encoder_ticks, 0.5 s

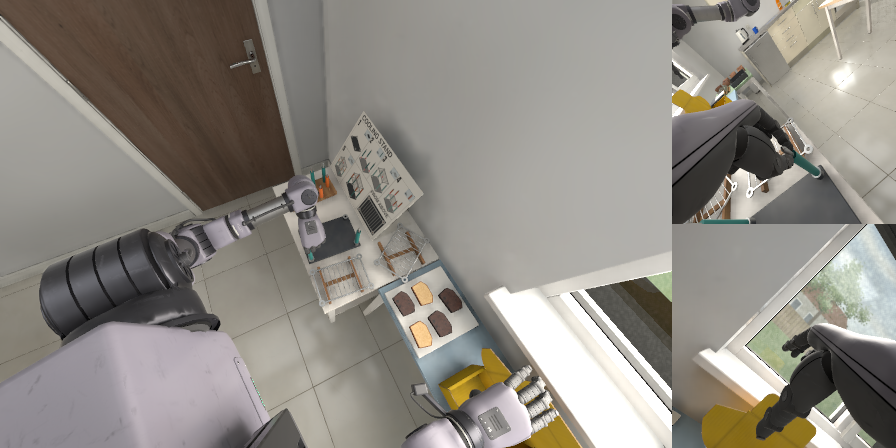R joints -25 3 140 158 40 -165, 426 -211 1128, 62 -24 -75, 75 -7 65, 96, tips 15 -12 123, 26 105 124, 5 106 125, -16 106 122, -40 102 103. L joints -9 34 103 73 -100 -98, 284 342 922, -4 -3 -100, 34 94 -5, 0, tips 14 -39 123, 21 -57 125, 5 -45 63, -12 -43 56, -28 -40 51. Torso joints 630. Base. Head 55 65. Camera 195 50 1722, 24 35 -90, 82 -57 0
1763,2080,3642,3844,2501,169,96,15,-12,123,26,105,124,5,106,125,-16,106,122,-40,102,103,1944,2438,3221,2875,905,935,0,14,-39,123,21,-57,125,5,-45,63,-12,-43,56,-28,-40,51,630,0,0,2048,2678,2783

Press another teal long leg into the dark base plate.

1763,2079,3641,3844,2500,169,96,15,-12,123,26,105,124,5,106,125,-16,106,122,-40,102,103,1931,2508,3285,2950,927,1002,1,14,-35,124,21,-60,125,5,-45,63,-12,-43,56,-27,-40,51,631,0,0,2048,2676,2783
